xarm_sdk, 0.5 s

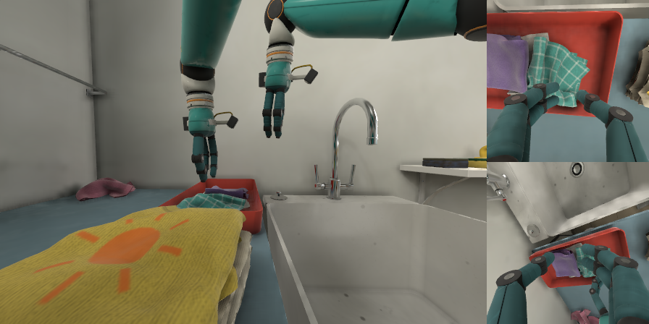R 606 -109 220, 26 -2 -97, -87 42 -24, 40, tips 0 -29 145, 12 28 147, -12 28 147. L 587 65 113, 9 -5 -99, -99 10 -9, 26, tips 0 22 146, 12 -21 147, -12 -21 147. Base. Head -3 3. Camera 194 -5 158, 100 -5 -5, -5 -100 0
right.set_servo_cartesian([606.2, -108.8, 219.7, -165.8, 5.0, -114.4])
right.set_gripper_position(271)
right.move_thumb(0.0, -29.1, 145.4)
right.move_index(11.5, 28.2, 146.6)
right.move_middle(-11.5, 28.2, 146.7)
left.set_servo_cartesian([586.8, 65.2, 112.7, -174.7, -2.4, -96.2])
left.set_gripper_position(174)
left.move_thumb(0.0, 22.0, 145.7)
left.move_index(11.5, -21.0, 146.7)
left.move_middle(-11.5, -20.9, 146.7)
base.move(0.0, 0.0, 0.0)
head.move(-2.9, 2.8)

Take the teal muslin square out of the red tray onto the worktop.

right.set_servo_cartesian([606.0, -108.8, 220.0, -165.8, 5.0, -114.4])
right.set_gripper_position(272)
right.move_thumb(0.0, -29.0, 145.4)
right.move_index(11.5, 28.9, 146.3)
right.move_middle(-11.5, 28.0, 146.8)
left.set_servo_cartesian([576.7, 53.1, 102.8, -175.7, -0.7, -115.2])
left.move_thumb(0.0, 21.9, 146.2)
left.move_index(11.5, -21.3, 146.8)
left.move_middle(-11.5, -20.9, 146.9)
base.move(-0.1, 0.0, 0.0)
head.move(-2.8, 2.9)
